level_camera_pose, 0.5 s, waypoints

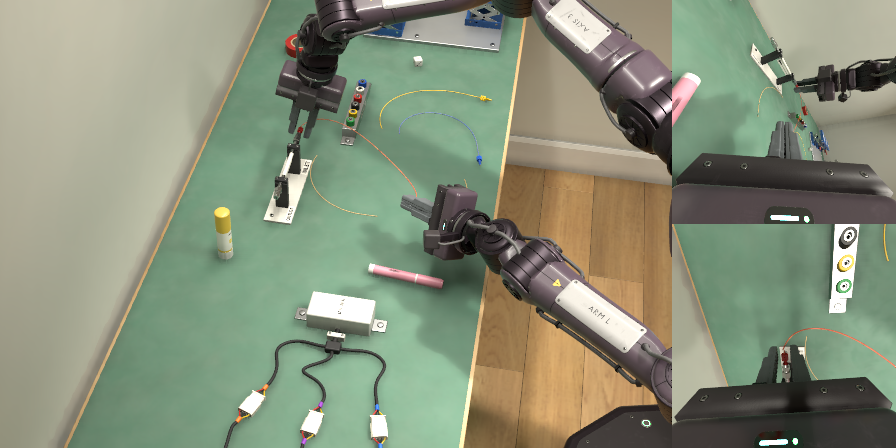R -60 1242 1567, -21 98 4, 96 22 -20, 17. L 124 1225 1349, -61 26 75, 18 -88 45, 0. Camera 1305, 0 69 73, 100 0 0
R485811642479598504596522480017 L531806587439526575518412545000

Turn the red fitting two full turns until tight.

R485811641431571514570570486017 L531806587439526575518412545003
